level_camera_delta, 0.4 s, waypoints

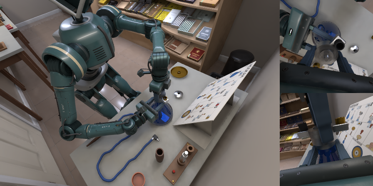R 41 562 404, 73 -1 68, 68 0 -73, 46. L 39 519 402, 0 100 0, 51 0 86, 57. Base. Camera 722, -9 77 63, 99 11 0

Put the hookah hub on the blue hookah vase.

R500501500499500501489 L500501500501585500490 B500500500
